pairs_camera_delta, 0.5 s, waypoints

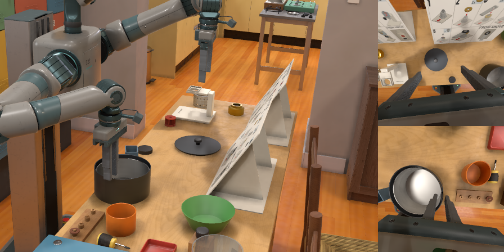R -238 144 1586, -6 92 40, -34 36 -87, 24. L 58 -191 1908, -6 92 38, -17 36 -92, 128. Base. Camera 846, 6 -93 -37

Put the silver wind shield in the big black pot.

R: position x=+41 y=-58 z=+29 rotation rx=-0.5 ry=+0.0 rz=-0.1 grip=+42 | L: position x=+5 y=-14 z=+130 rotation rx=+0.0 ry=-2.2 rz=-1.0 grip=-28 | base forward=+0 left=+0 turn_left=+0.0
